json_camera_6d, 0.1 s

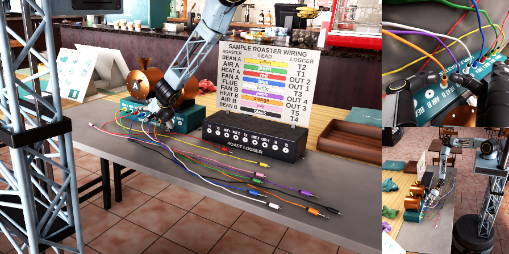R -146 -22 1539, -21 44 88, -68 -71 19, 19, tips 0 -23 159, 30 112 168, 0 19 160, -30 111 167. Base. Camera 586, 3 -93 -36
{"arm": {"position": [-0.146, -0.022, 1.539], "rotation": [-0.707, 0.553, -0.441, -0.677, -0.710, 0.194], "gripper": 0.019, "thumb": [0.000, -0.023, 0.159], "index": [0.030, 0.112, 0.168], "middle": [0.000, 0.019, 0.160], "ring": [-0.030, 0.111, 0.167]}, "base": [0.000, 0.000, 0.000]}

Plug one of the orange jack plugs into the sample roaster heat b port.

{"arm": {"position": [-0.148, -0.021, 1.538], "rotation": [-0.705, 0.565, -0.429, -0.681, -0.708, 0.186], "gripper": 0.017, "thumb": [0.000, -0.021, 0.158], "index": [0.030, 0.119, 0.163], "middle": [0.000, 0.019, 0.160], "ring": [-0.030, 0.122, 0.160]}, "base": [0.000, 0.000, 0.000]}
